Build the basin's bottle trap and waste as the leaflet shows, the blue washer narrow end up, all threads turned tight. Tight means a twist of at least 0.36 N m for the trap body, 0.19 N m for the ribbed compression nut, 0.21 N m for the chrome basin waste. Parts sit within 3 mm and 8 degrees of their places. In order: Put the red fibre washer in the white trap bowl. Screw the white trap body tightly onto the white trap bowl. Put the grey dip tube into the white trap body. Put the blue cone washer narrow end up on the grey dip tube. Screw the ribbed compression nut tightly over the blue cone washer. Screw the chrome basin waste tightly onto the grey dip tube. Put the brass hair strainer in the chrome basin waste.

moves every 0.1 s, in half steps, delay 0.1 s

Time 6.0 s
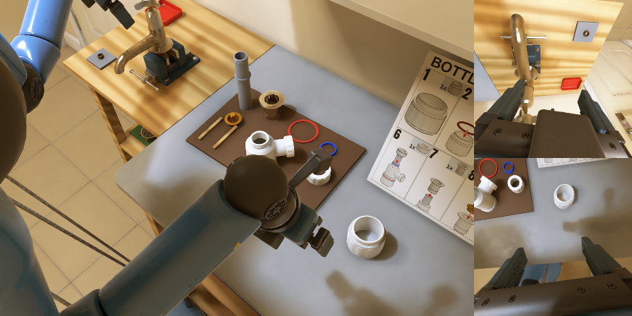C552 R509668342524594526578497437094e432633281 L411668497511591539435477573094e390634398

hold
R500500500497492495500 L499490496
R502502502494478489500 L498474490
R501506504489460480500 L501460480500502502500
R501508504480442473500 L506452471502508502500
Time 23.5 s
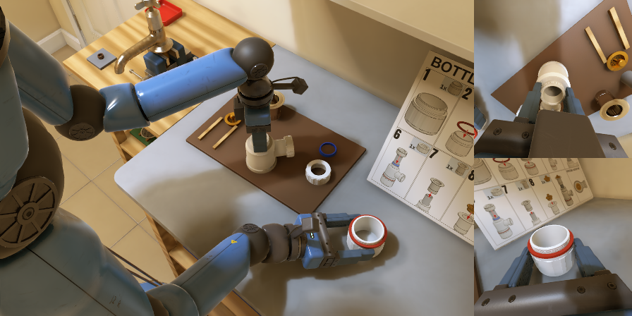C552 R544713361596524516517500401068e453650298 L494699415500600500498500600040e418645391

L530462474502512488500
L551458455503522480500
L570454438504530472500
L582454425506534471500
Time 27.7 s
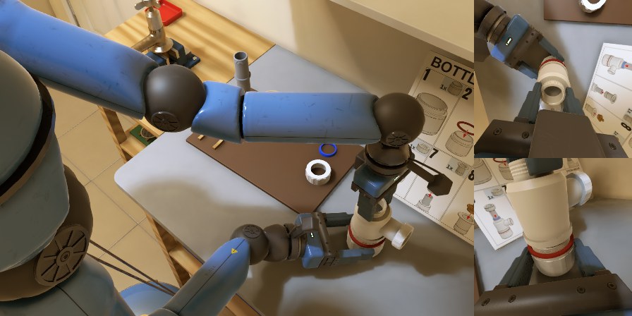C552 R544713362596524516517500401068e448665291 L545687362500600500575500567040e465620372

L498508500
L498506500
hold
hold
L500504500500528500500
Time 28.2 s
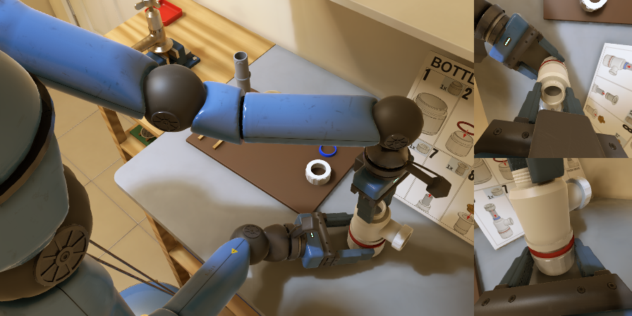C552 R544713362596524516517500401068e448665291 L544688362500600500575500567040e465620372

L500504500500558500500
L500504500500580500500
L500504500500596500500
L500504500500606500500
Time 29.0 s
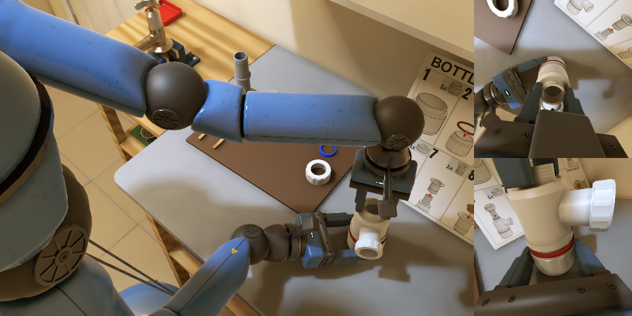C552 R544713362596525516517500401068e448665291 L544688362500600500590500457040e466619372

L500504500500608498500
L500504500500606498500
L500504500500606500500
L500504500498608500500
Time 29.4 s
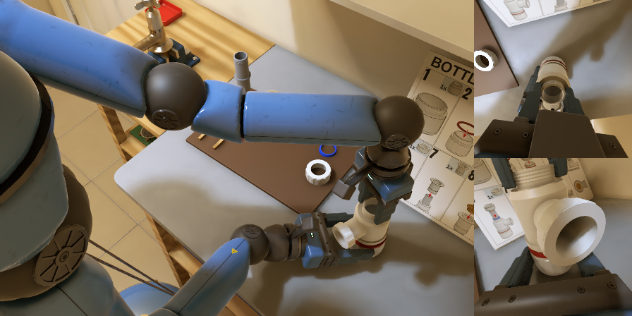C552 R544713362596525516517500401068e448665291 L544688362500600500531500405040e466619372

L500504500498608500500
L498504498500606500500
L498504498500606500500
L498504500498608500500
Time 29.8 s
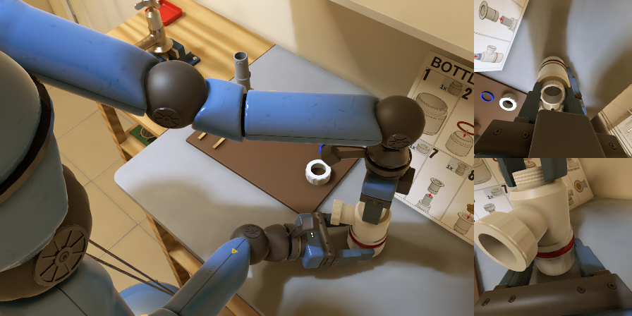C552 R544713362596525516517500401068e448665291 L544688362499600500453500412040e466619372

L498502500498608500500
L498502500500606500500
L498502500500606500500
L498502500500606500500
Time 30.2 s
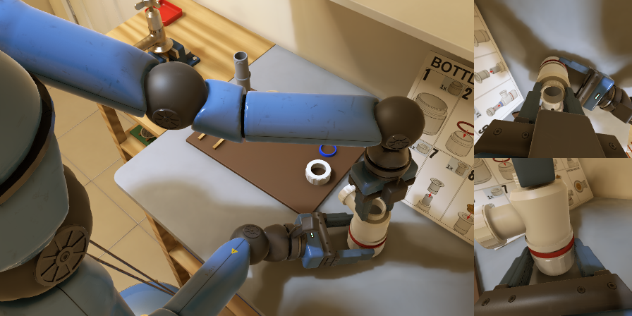C552 R544713362596525516516500401068e448665291 L544688362499600500403499474040e466619372

L498502500500606500500
L500502500500606500500
L500502500498606500500
L500502500498606500500
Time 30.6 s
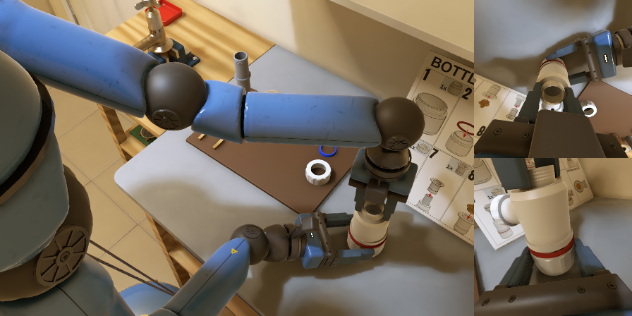C552 R544713362596525516517500401068e448665291 L544688362500600501415499552040e466619372

L500502500500602500500
L500502500500584500500
L498502500500560500522
L498502500500532500500
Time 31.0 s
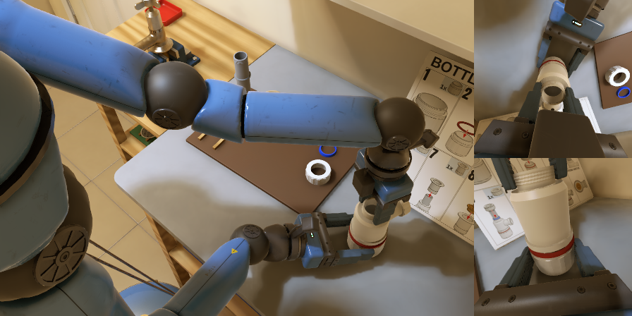C552 R544713362596525516517500401068e448665291 L545688362500600501472499596040e466619372

hold
hold
hold
hold
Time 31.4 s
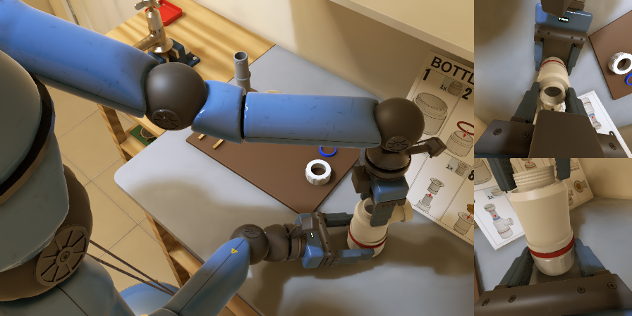C552 R544713362596524516517500401068e448665291 L544689362500600501486499599053e466619372

hold
L500498500
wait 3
L500496500498472500500
L500492500498442498500
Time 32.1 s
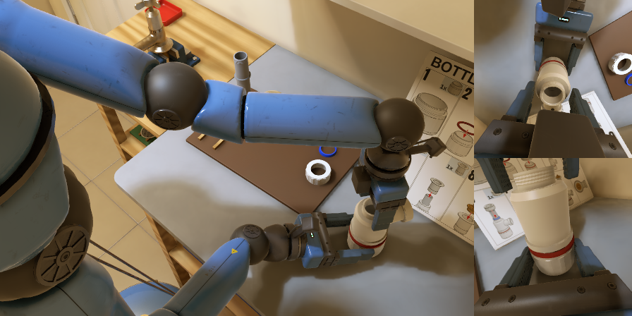C552 R544713362596525516517500401068e448665291 L544689362500600501486499599062e466619372

L500494500500418498500
L498498500500400500500
L500498500498392502500
L500500500498392502500
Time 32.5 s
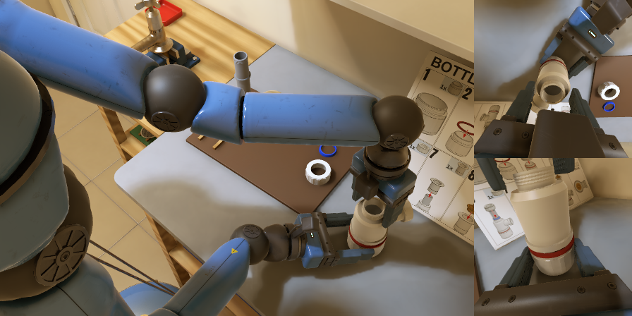C552 R544713362596524516517500401068e448665291 L544688362500600500433500574062e465620372

L500500500500392500500
L498500500502390500500
L498498498500390500500
L500498498500392500500
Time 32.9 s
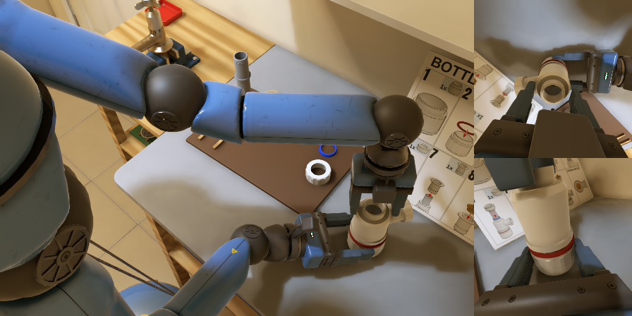C552 R544713362596525516517500401068e448665291 L544688362500600500400500500062e465620372

L500500500500392502500
L500498500498390502500
L498498502500390500500
L498500502500392500500
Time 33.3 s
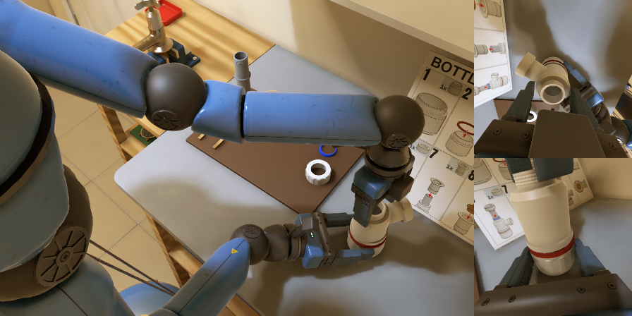C552 R544713362596525516517500401068e448665291 L545687362500600499433500426062e466620372

L500500500500392500500
L500498500500390500500
L500498498500390500500
L498500500498390502500
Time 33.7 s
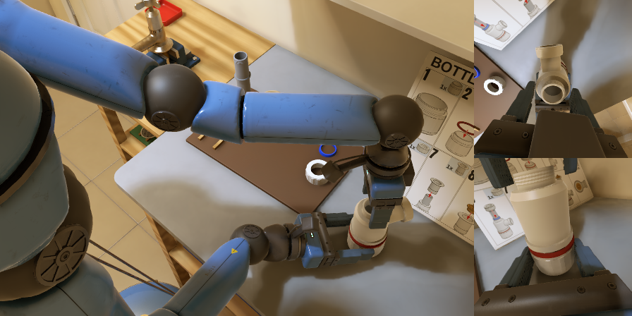C552 R544713362596524516517500401068e448665291 L545687362501600500510500400062e465620372

L498498500498392500500
L500498500500392500500
L500500500500392502500
L500498500500390500500
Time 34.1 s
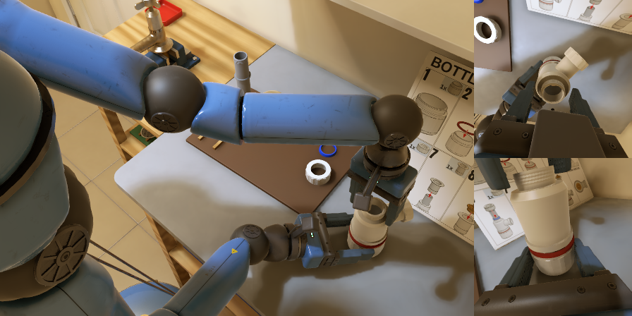C552 R544713362596524516517500401068e448665291 L544687362500600500580499440062e465621372

L500500500500390500500
L498500500500396500500
L500502500500414500500
L498506500500438500466
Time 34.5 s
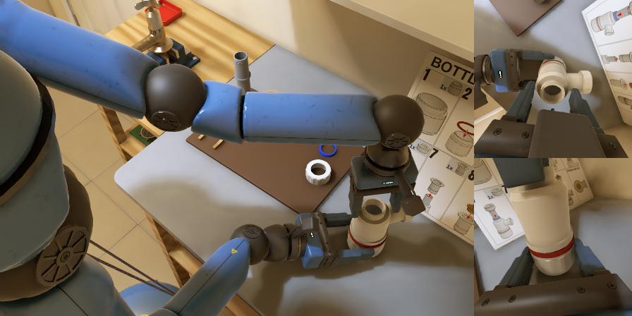C552 R544713362596525516517500401068e448665291 L545687362500600500598500518062e465620372

L500502500500468500500
L500500500500490500500
hold
hold
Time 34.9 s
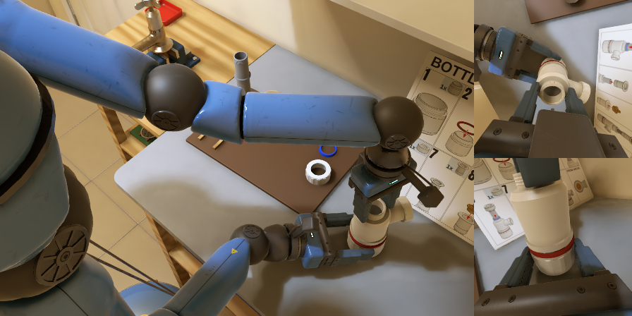C552 R544713362596525516517500401068e448665291 L545688362500600500589500546041e466620372

hold
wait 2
L500500500500528500500
L500500500500560500500
L500500500500584500500
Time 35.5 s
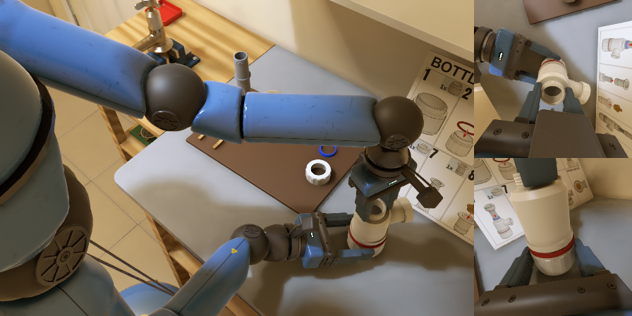C552 R544713362596525516516500401068e448665291 L545688362500600500592500538039e466620372

L500500500500600500500
L498500498500606500500
L498500498500608498500
L498500498500608500500
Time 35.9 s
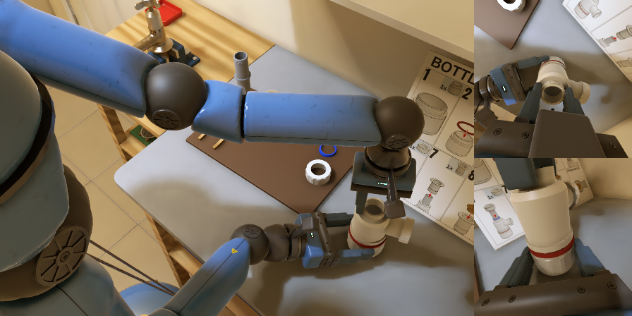C552 R544713362596524516516500401068e448665291 L545688362500600500595500468039e466619372

L500500500498610500500
L500500500498610500500
R500498500 L500500498500608500500
L498500498500608498500
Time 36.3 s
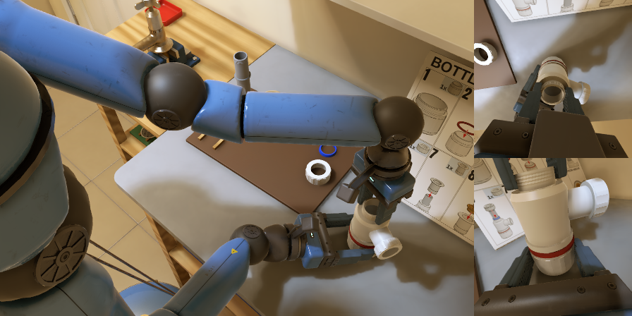C552 R544713361596524516517499401068e448665291 L544688362500600500540500408039e466619372

L498500500498610498500
L498502500500610500500
L498500500500610500500
L498500500500608500500
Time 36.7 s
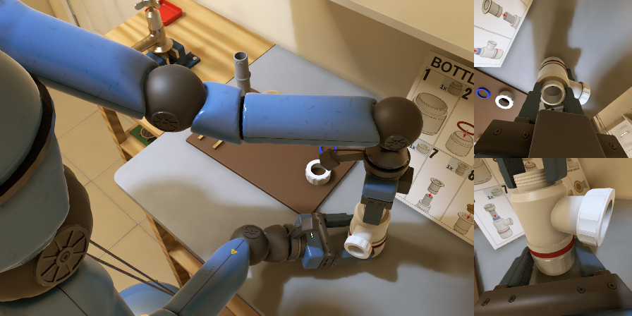C552 R544713361596524516517500401068e448665291 L544688362500600500459500409039e466620372

L498502500500608500500
L500502500500610500500
L498500500500610500500
L498500500500608500500
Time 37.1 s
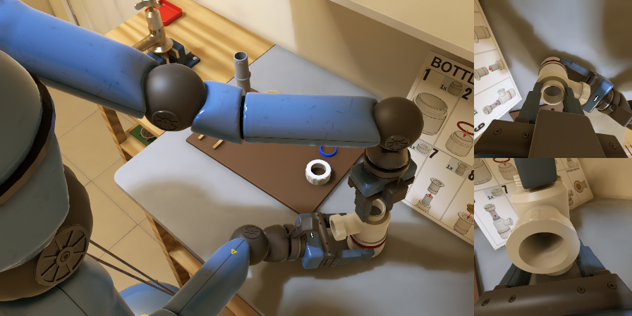C552 R544713361596524516517500401068e448665291 L544688362500600500405500470039e466620372

L498502500500608500500
L500502500500608500500
L500500500500608498500
L500500500500610498500
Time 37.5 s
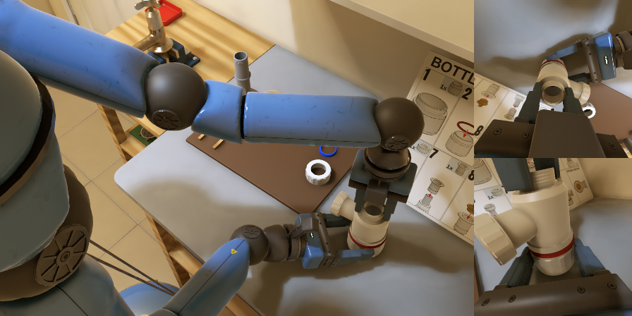C552 R544713361596524516517500401068e448665291 L544689362499600500413500550039e466619372

L500502500500606500500
L500500500498586500500
L498500500498562500523
L498500500500534500500
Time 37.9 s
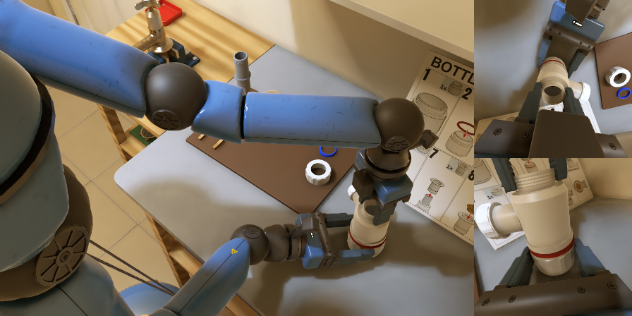C552 R544713361596524516516499401068e448665291 L544689362500600500472500596039e466620372

hold
hold
hold
hold
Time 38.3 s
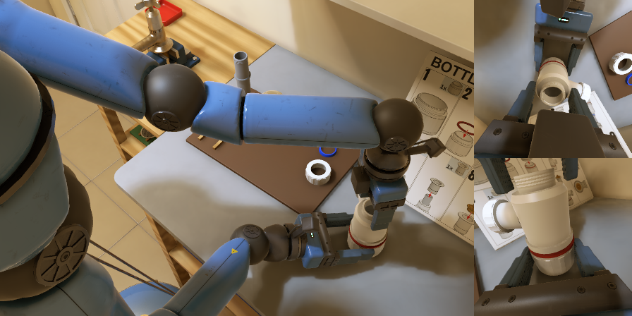C552 R544713361596524516517500401068e448665291 L544689362500600500486500599062e466620372

hold
hold
L500496500498472500500
L500494500498442500500
L500494500500416500500
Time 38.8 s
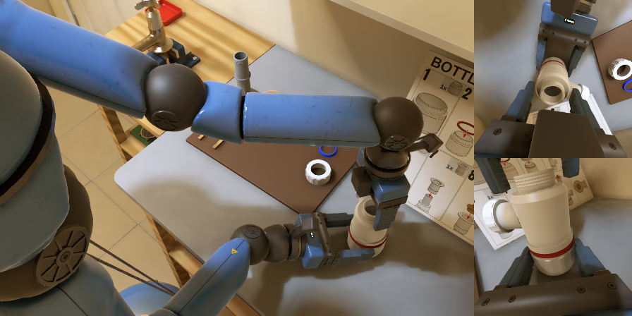C552 R544713361596524516517500401068e448665291 L544688362500600499471501596062e466620372

L500496500500400500500
L500498500500392500500
L500500500500390500500
L500500500500392500500
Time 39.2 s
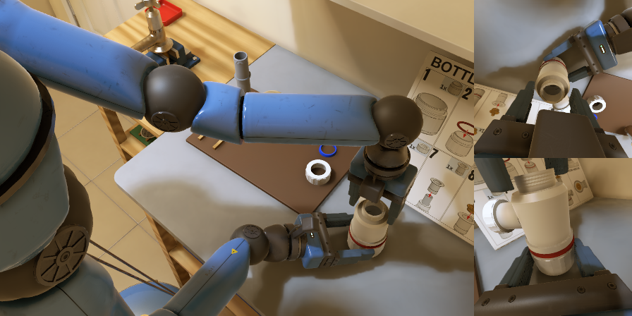C552 R544713361596524516517500401068e448665291 L544688362500600500413501550062e465621372

L500500500500392502500
L500498500500390502500
L500498500500390500500
L498500500500390500500
